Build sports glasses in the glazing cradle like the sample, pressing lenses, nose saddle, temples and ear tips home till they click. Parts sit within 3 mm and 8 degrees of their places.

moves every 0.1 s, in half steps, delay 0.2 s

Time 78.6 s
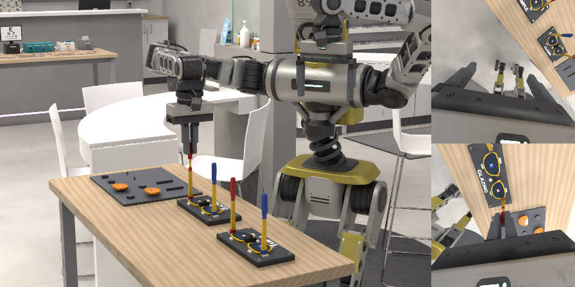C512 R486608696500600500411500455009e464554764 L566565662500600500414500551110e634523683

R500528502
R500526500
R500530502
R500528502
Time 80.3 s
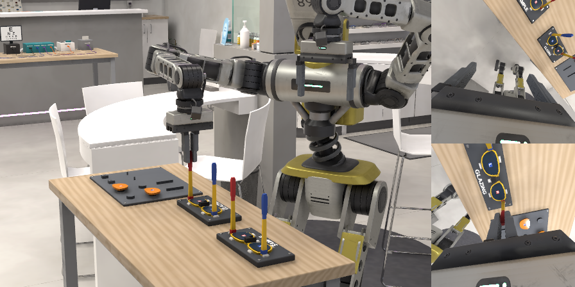C512 R486612696500600500411500455018e464555764 L566565662500600500414500551110e634523683

hold
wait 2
R500478500500500500540
R501452504500500500540
R506428526500500500540
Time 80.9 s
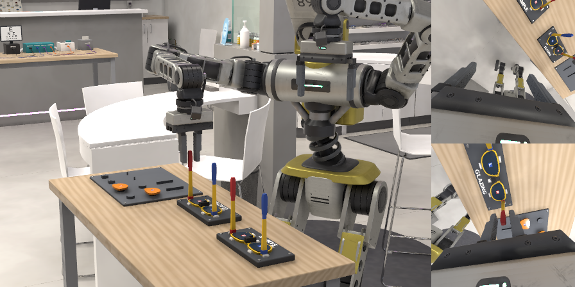C512 R486609696500600500411500455047e464554764 L566565662500600500414500551110e634523683

R509424552500500500518
R513448571
R516482576
R514500566
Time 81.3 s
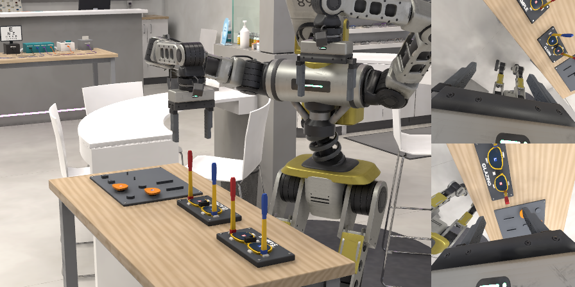C512 R488596707499600500411499455080e462549773 L566565662500600500414500551110e634523683

R510506550
R506508533
R504510517
R500508508
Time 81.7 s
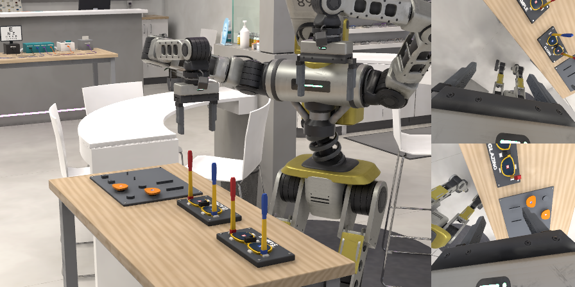C512 R490597717500600500411500455080e460550782 L566565662500600500414500551110e634523683

hold
R500502500
hold
hold
hold
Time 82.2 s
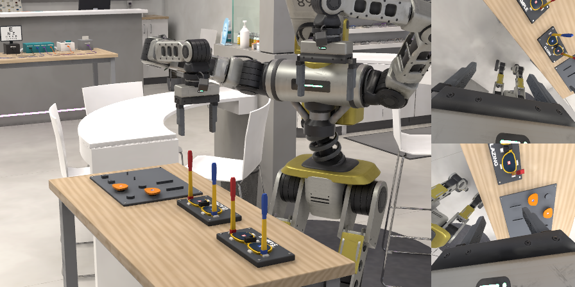C512 R490598718500600500411500455080e459551782 L566565662500600500414500551110e634523683

hold
hold
hold
hold
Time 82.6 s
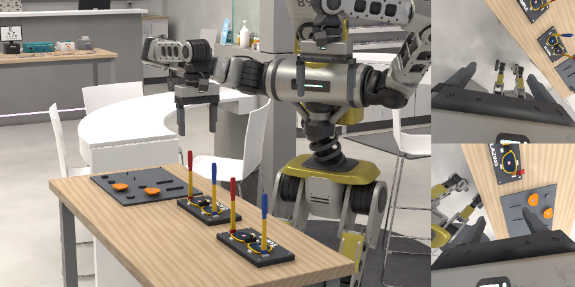C512 R490598718500600500411500455080e459551782 L566565662500600500414500551110e634523683

hold
hold
hold
hold
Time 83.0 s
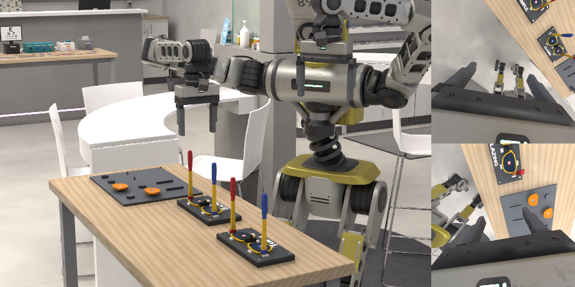C512 R490598718500600500411500455080e459551782 L566565662500600500414500551110e634523683

done
